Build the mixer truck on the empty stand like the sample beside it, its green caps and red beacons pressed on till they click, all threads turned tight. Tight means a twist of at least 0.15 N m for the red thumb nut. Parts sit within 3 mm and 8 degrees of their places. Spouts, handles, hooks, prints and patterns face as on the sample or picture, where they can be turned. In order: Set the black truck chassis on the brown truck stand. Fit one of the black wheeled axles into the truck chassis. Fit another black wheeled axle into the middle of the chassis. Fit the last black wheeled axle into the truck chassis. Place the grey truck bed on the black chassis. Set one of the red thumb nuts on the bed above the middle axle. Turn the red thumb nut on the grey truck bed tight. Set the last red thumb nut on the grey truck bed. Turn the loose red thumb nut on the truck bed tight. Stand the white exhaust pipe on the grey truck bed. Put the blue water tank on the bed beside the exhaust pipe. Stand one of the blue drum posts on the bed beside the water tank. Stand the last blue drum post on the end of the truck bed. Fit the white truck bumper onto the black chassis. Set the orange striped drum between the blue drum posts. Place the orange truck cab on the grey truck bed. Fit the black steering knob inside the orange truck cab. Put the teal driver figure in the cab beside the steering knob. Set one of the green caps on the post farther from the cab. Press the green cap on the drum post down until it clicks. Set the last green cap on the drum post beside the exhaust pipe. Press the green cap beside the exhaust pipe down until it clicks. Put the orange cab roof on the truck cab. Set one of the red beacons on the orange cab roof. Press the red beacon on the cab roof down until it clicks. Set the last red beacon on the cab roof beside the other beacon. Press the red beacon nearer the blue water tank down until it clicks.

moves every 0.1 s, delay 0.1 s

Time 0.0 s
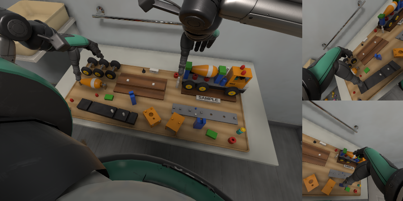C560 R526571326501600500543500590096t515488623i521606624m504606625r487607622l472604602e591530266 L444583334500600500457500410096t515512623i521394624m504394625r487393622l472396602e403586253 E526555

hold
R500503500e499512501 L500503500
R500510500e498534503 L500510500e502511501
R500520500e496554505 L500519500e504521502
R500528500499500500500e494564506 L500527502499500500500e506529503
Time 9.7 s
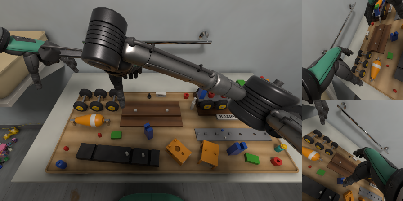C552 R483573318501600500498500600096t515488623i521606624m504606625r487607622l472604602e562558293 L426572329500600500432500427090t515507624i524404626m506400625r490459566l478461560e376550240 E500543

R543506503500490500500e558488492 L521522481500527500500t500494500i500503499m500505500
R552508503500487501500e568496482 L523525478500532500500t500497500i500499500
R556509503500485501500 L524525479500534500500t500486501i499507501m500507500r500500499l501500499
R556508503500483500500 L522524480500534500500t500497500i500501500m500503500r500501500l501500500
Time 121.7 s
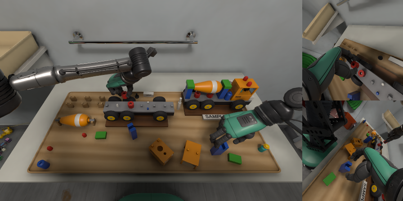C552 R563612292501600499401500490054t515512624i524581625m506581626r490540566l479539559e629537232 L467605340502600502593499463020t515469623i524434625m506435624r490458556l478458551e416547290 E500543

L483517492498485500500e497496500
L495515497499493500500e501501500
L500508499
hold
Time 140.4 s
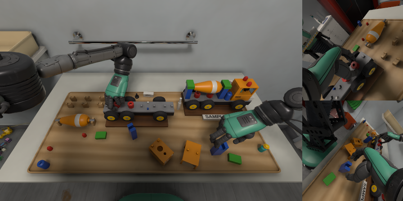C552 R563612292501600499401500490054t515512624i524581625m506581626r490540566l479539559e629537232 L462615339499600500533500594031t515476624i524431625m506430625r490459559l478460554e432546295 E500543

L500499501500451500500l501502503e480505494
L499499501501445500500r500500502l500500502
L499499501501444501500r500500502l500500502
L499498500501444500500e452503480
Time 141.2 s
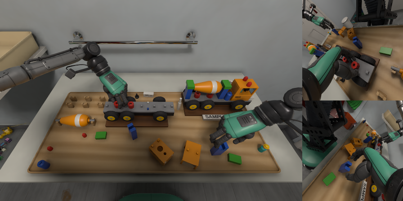C552 R563612292500600499401500490054t515512624i524581625m506581626r490540566l479539559e629537233 L461615339498600500413498548031t515476624i524430625m506430625r490460566l479462559e406550283 E500543

L499500499501444500500e462491468
L500500499501448500500
L500499499501453500500
L500499499501457500500
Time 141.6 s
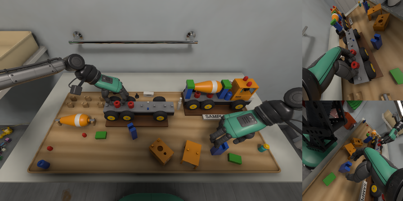C552 R563612292501600499401500490054t515512624i524581625m506581626r490540566l479539559e629537232 L461614339498600499403497474031t515476624i524430625m506430625r490460566l478461559e391546271 E500543

L500500499501458500500
L501500499501459500500e494505490
L501499499501457500500e498520491
L500499500501452500500
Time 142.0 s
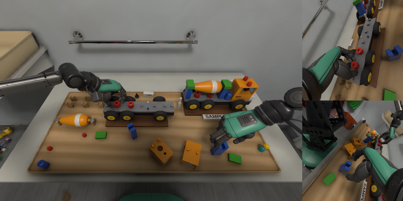C552 R563612292501600499401500490054t515512624i524581625m506581626r490540566l479539559e629537233 L461615339498600499439498421031t515476624i524430625m506430625r490460566l478461559e386547265 E500543

L499500501501447500500
L499500501502444501500
L500500500501443501500
L501500500501443501500
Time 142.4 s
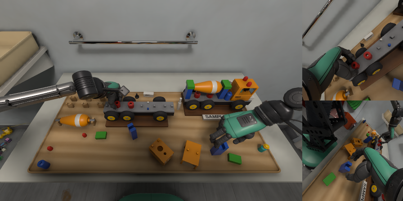C552 R563612292501600499401500490054t515512624i524581625m506581626r490540566l479539559e629537233 L461615339499600499497499400031t515476624i524430625m506430625r490460566l478461559e390553268 E500543

L500501500500448501500t500495500i500505500m500505500
L500501499500457501500e533514522
L500500499499471501500t500495500m500505500
L500500499499485501500t500498500i499500500m500500499
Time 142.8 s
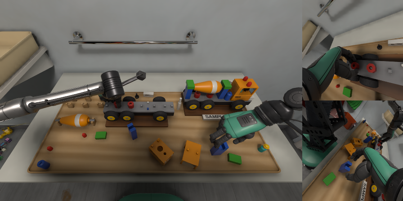C552 R563612292501600499401500490054t515512624i524581625m506581626r490540566l479539559e629537232 L461615339500600500562500422025t515474625i524433625m506434625r490460566l478461559e402561277 E500543

Lt501494498i499501499m500501499r500500499l501500499
Lt501490497i499503499m500503498r500500497l501500497
Lt501489497i499504499m500504499
L499500500500501501500t501489497i500505499m500505499r500500497
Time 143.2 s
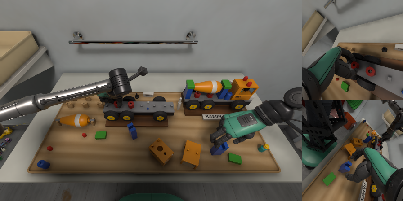C552 R563612292501600499401500490054t515512624i524581625m506581626r490540566l479539559e629537232 L461615338500600500572500431021t515471624i523434625m506435624r490460564l479461558e406562279 E500543

L499499500500510500500r500500497l500500498
L499500501500523500500l500500498
L499500501500538500500r500500497l500499498
L499500501500548500500i499504499r500500497l501499498e466482477
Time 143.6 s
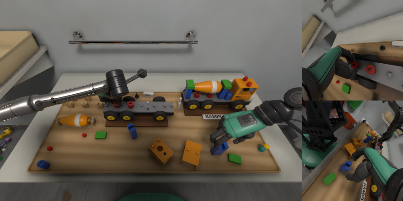C552 R563612292500600499401500490054t515512624i524581625m506581626r490540566l479539559e629537232 L461615339499600500556500417020t515471624i524435625m506436625r490460561l479461555e399559275 E500543

L499500500500543500500
L500500500500531499500r500499498l500499498
L500500501499522499500
L500500501500519499500
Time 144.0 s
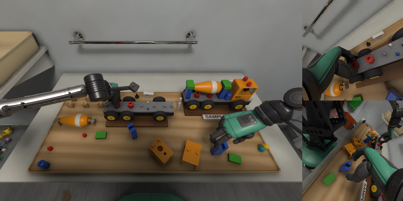C552 R563612292501600499401500490054t515512624i524581625m506581626r490540566l479539559e629537233 L461615339499600500507500400020t516471624i524435625m506436625r491460558l479459553e391555269 E500543

L500500501500518500500t499489497r499499498l500499498
L500500500500519500500
L500501500499529500500
L501502500499541500500r500498499e491479496
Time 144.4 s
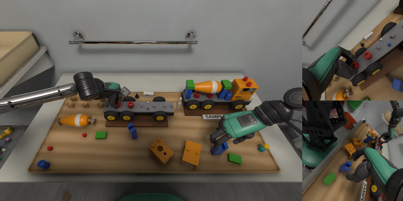C552 R563612292501600499401500490054t515512624i524581625m506581626r490540566l479539559e629537233 L461615339498600500480499402020t515471624i524435625m506436625r490459556l478458551e388552265 E500543

L500501500499546499500e494470502
L500501500499543499500
L500501501499540499500e504489508
L500501501499540500500
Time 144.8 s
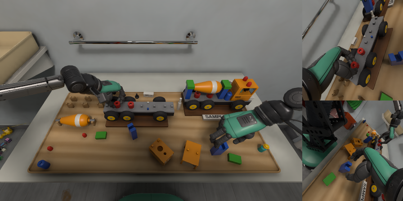C552 R563612292501600499401500490054t515512624i524581625m506581626r490540566l479539559e629537233 L461615339498600500429498430020t515471624i524435625m506436625r490457556l478458551e387544267 E500543

L500501500499542499500
L501501500499545499500e517508518
L501501500499550499500
L501501500499554499500
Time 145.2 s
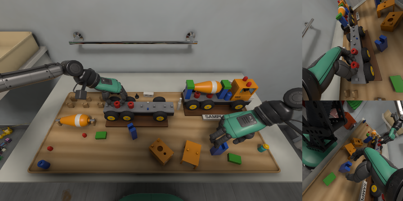C552 R563612292501600499401500490054t515512624i524581625m506581626r490540566l479539559e629537233 L461615339498600500404498473020t516471624i524435625m506436625r490457556l478458551e390546271 E500543

L501501500499556499500e540509533
L502501500499557500500
L502500499499557500500t498491498i499505499
L501500499498557501500e553500529
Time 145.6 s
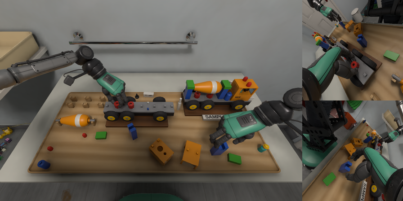C552 R563612292501600499401501490054t515512624i524581625m506581626r490540566l479539559e629537233 L461616339500600501416499555020t516470624i524435625m506436625r490457556l478458551e409549286 E500543

L501501499498557501500
L501500499499557501500t499493498i499503499
L501500498499557501500t500498500i500501500m500501500e540494513
L500500498499555501500t500501500i500499500m500499500
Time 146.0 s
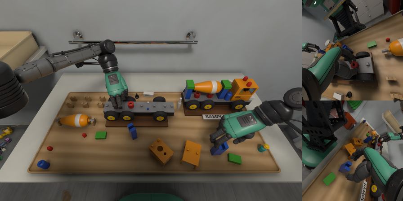C552 R563612292501600499401500490054t515512624i524581625m506581626r490540566l479539559e629537233 L461615339500600501479499598021t516471624i524435625m506435625r490457556l478458551e427548293 E500543

L500500499499546501500t500501500i500498500
L500500499499534501500t500502500i500498500m500498500
L500500499499519501500t500502500i500497500m500497500
Lt500503500i500498500
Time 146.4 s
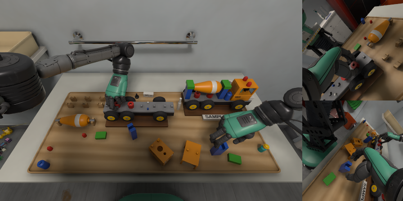C552 R563612292501600499401500490054t515512624i524581625m506581626r490540566l479539559e629537232 L462615339500600500536500593025t516473624i524433625m506434625r490457556l478458551e432546295 E500543

hold
Lm500499500r500501501l500500501
Lt499501500i500499500m500499500r500502504l500502504
L500500499500492500500m500499500r500503505l501503504
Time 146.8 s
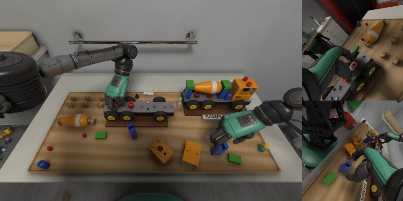C552 R563612292501600499401500490054t515512624i524581625m506581626r490540566l479539559e629537233 L462616339499600499539501592029t516475624i524431625m506431625r490458556l478458551e433546295 E500543

L500500500501480500500t499501500m500499500r500501506l500501504e496501499
L499500500501465501500m500499500l500500502
L499499501501454501500r500500502l500500502
L500499500500447500500r500500502e471505492
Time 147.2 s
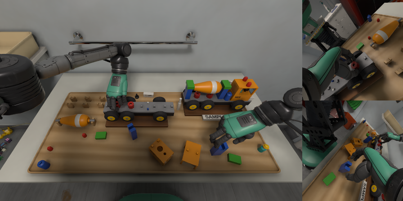C552 R563612292500600499401500490054t515512624i524581625m506581626r490540566l479539559e629537233 L462616339499600500497500600031t515476624i524430625m506430625r490459563l478460556e429548294 E500543

L500498501501445500500r500500502l500500502
L500498500501444500500r500500502
L499498500501444500500r500500502l500500502e450501477
L499499500501444500500
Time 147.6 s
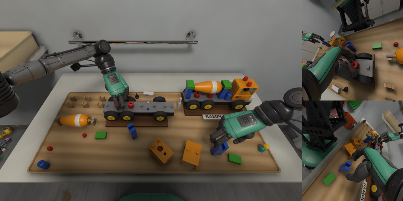C552 R563612292501600499401500490054t515512624i524581625m506581626r490540566l479539559e629537232 L462615339498600500435499576032t515476624i524430625m506430625r490460565l478460558e417549290 E500543

L499499500501444500500
L500500499501444499500l501500501e454495467
L500499499501445499500
L500499499502448500500
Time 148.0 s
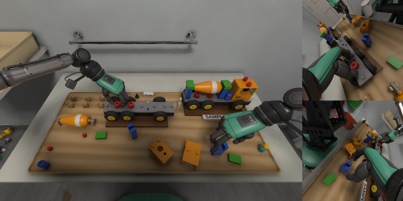C552 R563612292501600499401500490054t515512624i524581625m506581626r490540566l479539559e629537233 L461615339498600499400498499032t515476624i524430625m506430625r490460566l479460559e395547275 E500543

L500500499501452500500
L500499499501456500500l500501500e483486483
L500499499501459500500
L501499499501461500500e492499490
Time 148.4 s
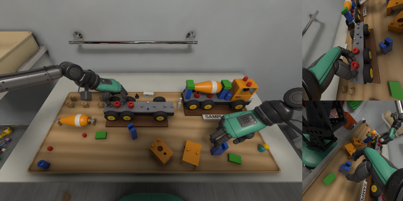C552 R563612292501600499401500490054t515512624i524581625m506581626r490540566l479539559e629537233 L461615339498600499416498446032t515476624i524430625m506430625r490460566l479461559e388544269 E500543

L501500499501460500500e495515490
L500500500501456500500e500529492
L499499501501451500500
L499500501501447500500
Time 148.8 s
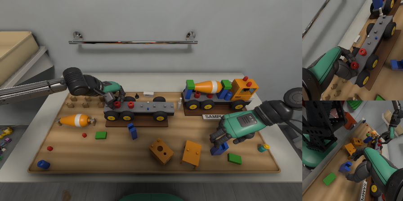C552 R563612292501600499401500490054t515512624i524581625m506581626r490540566l479539559e629537233 L461615339499600499458499409032t515476624i524430625m506430625r490460566l479461559e386547265 E500543

L499499501501445501500
L500500500501444501500
L500500500500444501500t500498500i500501500m500502500
L500501499500452501500t500495500i500504500m500505500
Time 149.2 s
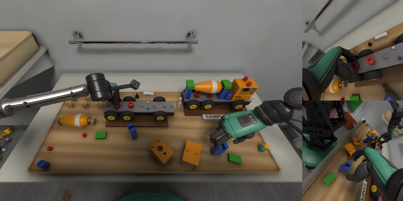C552 R563612292501600499401500490054t515512624i524581625m506581626r490540566l479539559e629537232 L461615339500600500541500409031t515476624i524430625m506430625r490460566l479461559e397558273 E500543

L500501499500463502500
L500500499500479502500t500496500i500504500m500504500
L500500499499492501500t500498500i499500500m500500499
Lt501494498i499501499m500501499r500500499l500499499
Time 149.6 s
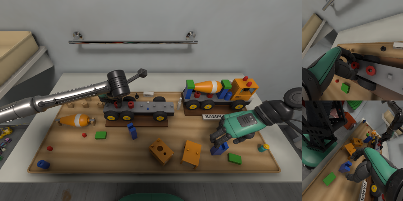C552 R563612292501600499401500490054t515512624i524581625m506581626r490540566l479539559e629537232 L461615338499600500569501428024t515473625i524434625m506435625r490460566l479461559e405562278 E500543

Lt501490497i499503499m500503499r500500497l501500497
Lt501489497i500504499m500504499
L500500501500505500500i500505499m500504499r500500497l501499497
L500500501500517500500t501490498r500500497l501500497
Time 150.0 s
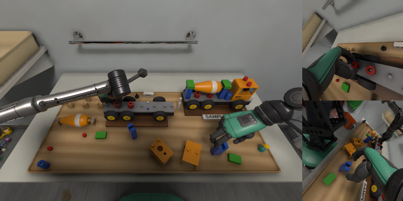C552 R563612292501600499401500490054t515512624i524581625m506581626r490540566l479539559e629537232 L461616338499600500568500426021t515471624i523434625m506436624r490460563l479461556e404562278 E500543

L500500501500532500500e476487486
L500500501499546500500r500500497l500500498
L500501500499554499500t501489497r500500497l500500498
L500501500499557499500
